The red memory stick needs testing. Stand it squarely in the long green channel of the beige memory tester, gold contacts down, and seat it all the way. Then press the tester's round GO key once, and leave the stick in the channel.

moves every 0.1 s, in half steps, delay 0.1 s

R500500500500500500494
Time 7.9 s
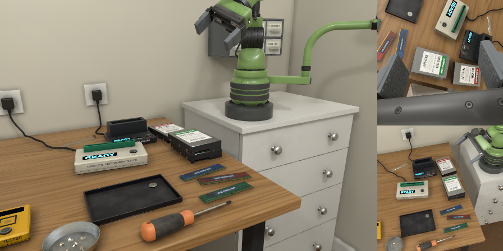C517 R512500445431564466431458559094

R498512477497506495500
R496532444490516488495
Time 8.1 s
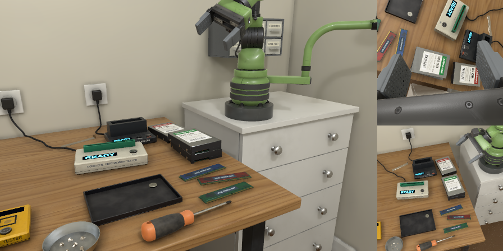C517 R512500445431564466431458559088

R496554416487524481500
R496570404484528479494
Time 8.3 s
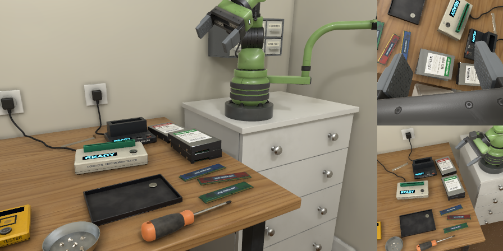C517 R511503439432566467433462564083

R497582406484530479500
R500590413484530479495
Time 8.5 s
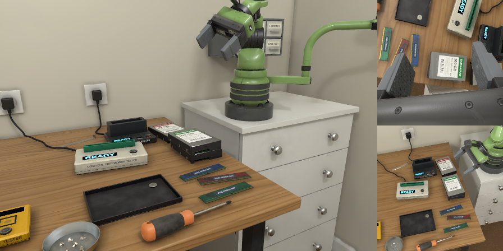C517 R511511429434569471438471572077

R503598419484530479500
R504604425485530481495
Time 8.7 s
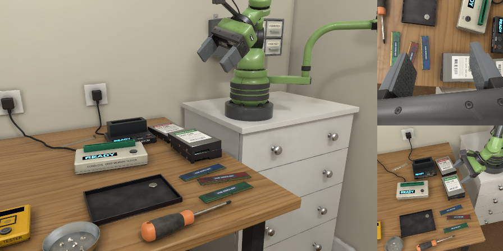C517 R511517424435571473441476577072

R506608436485530481500
R506612444487530483496
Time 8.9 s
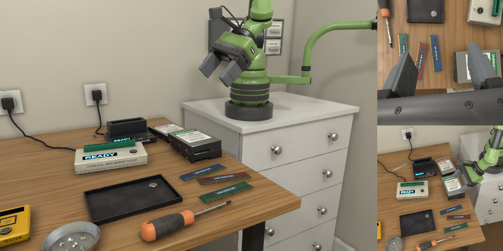C517 R511525418437573476447482583067

R509618453487530483500
R511622461487530485495
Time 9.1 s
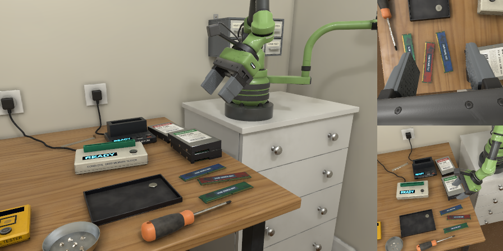C517 R511535413438576478454488588063

R512624470487530485500
R514624478488530488500
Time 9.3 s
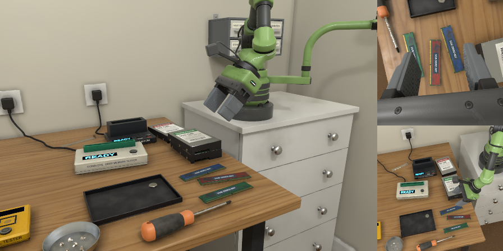C517 R512545410440577481462493592058

R511600486490524490500
R507560493
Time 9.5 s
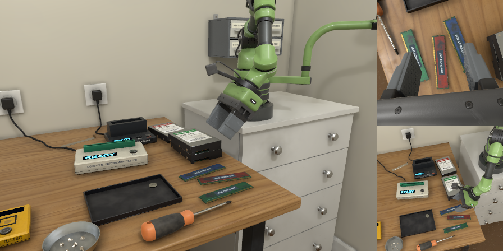C517 R514558408441579484472498596058

hold
hold
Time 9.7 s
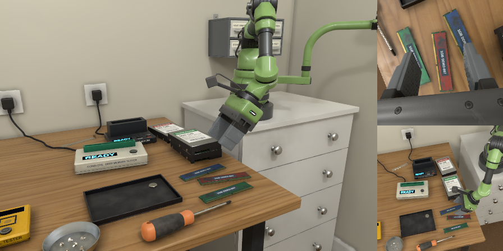C517 R514560408441580484474500597058

hold
R500506500500500498485
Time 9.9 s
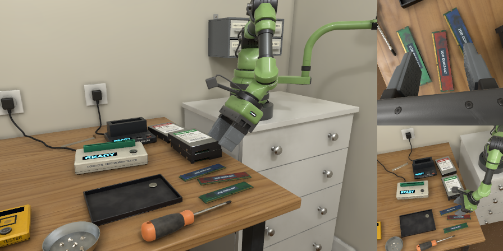C517 R514561407442580484474500597058

R503534496
R503564493501500496500
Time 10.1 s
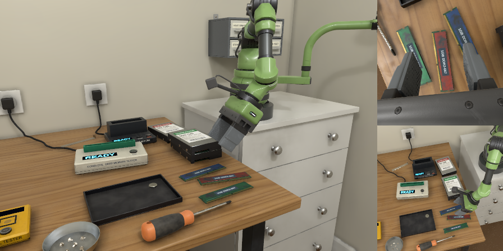C517 R514561407442580484474500597045

R504584491501500494500
R504586491501500494500
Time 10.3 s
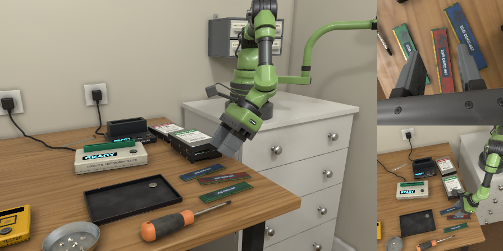C517 R514567407443581485474500597043

R503572493
R503556496
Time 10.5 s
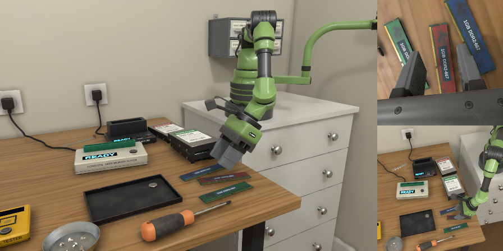C517 R515574406444582485474500597043

R502542498
R500534500
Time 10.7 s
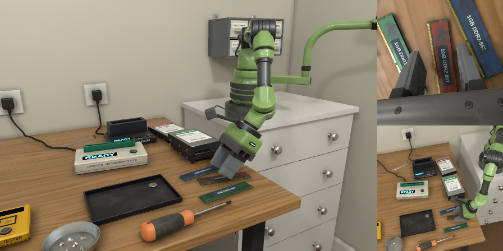C517 R515580406444582485474500597043

R500522500
hold
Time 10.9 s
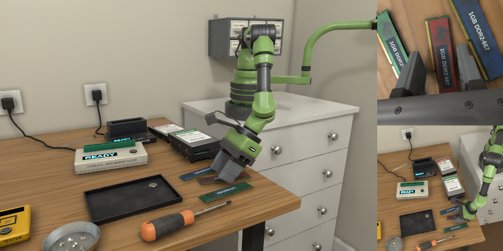C517 R515582406444582485474500597043

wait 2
R500506500500500498481
hold
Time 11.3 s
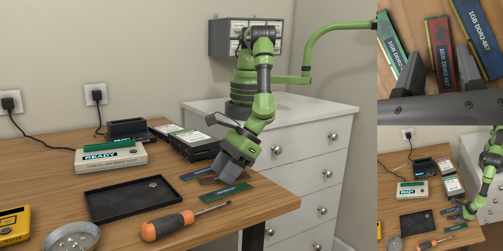C517 R515582406444582485474500597043

hold
R498506500500500500500
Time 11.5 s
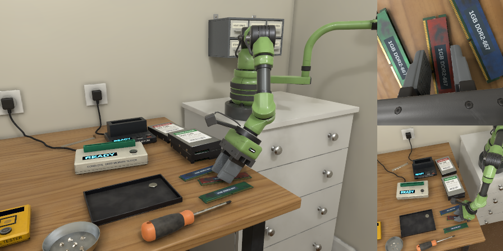C517 R515582406445582485474500597029

R498502500
R498480500500500500494
R498452500
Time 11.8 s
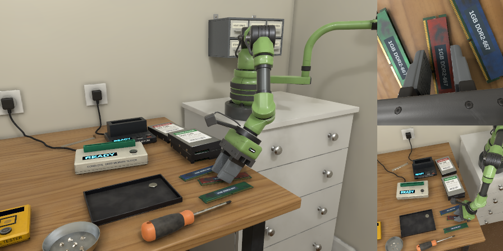C517 R515581406445582485474500597029

R496414499
R490390500
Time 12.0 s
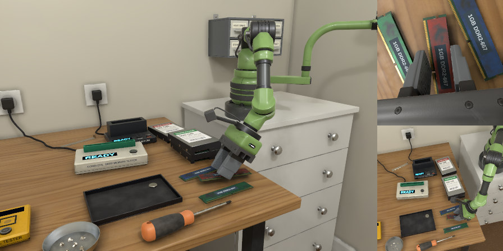C517 R515575406445582485474500596029

R465390504502502498500
R436406506505502495500
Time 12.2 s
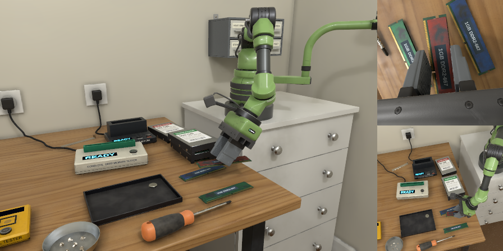C517 R514568405445582485474500596029

R403444508508504491500
R382480510508502491500
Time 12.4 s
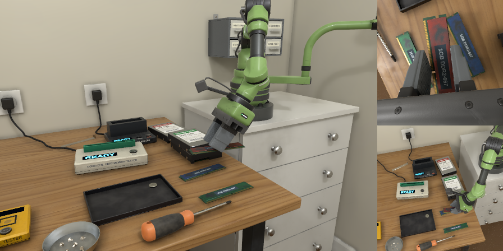C517 R508560406447584487475499597029

R369502514506502491500
R366510521503500493500
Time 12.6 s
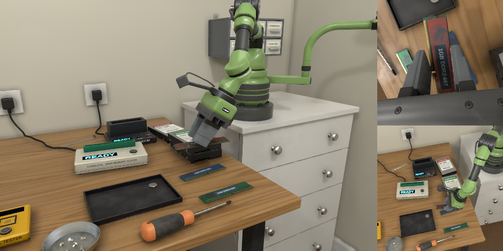C517 R498559407449585489475497597029

R366508530501498494500
R367506536
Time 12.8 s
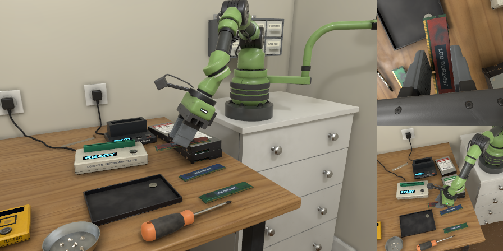C517 R486560409451587490476497597029

R370504543498496498500
R371502549496496499500
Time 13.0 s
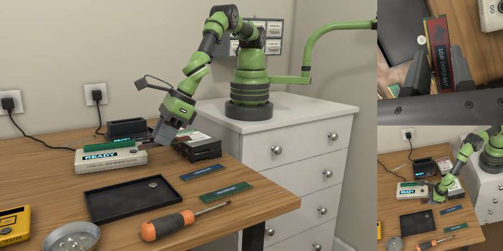C517 R475560412453587490475498597029

R373498555495494503500
R376496562495494505500
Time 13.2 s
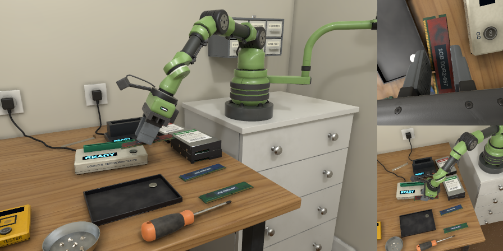C517 R465560416453588488474499596029

R379494569496494509500
R382492573496496511500
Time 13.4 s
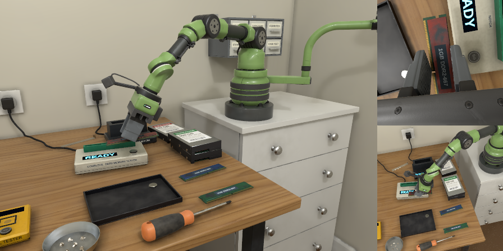C517 R454560422452587486472500596029

R387490580495496513500
R395488582495496513500
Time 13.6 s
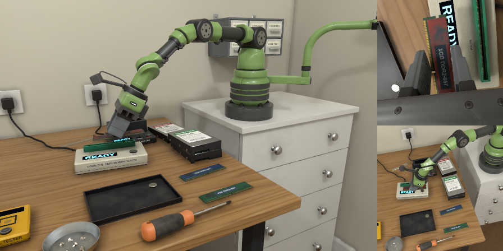C517 R442559430449585484470501595029

R425490561498496510500
R461494533
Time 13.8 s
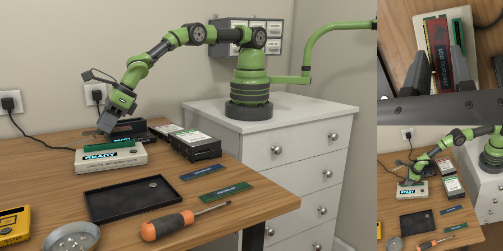C517 R436558435447583482469501595029

hold
hold
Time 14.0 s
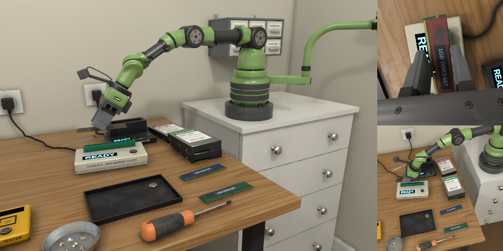C517 R433557437446582482469500595029

hold
hold
R513524507500502500500
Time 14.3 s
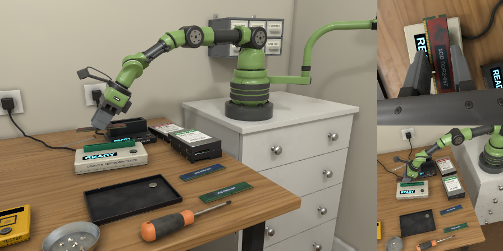C517 R433557437446582482469500595029

R524546513
R526556513
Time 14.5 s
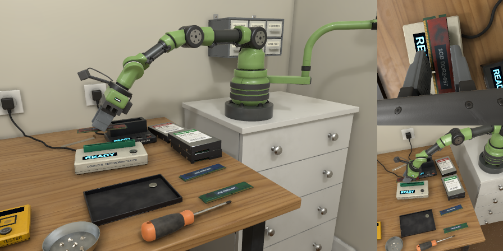C517 R434559438446582483469500595029

R521550508
R511540504
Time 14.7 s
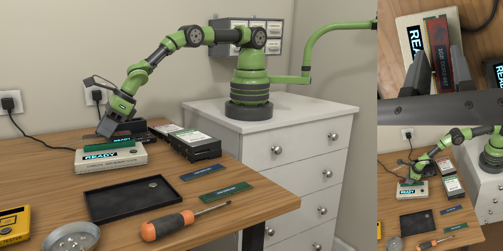C517 R436565439446582483470500595029

R506532501
R502520500
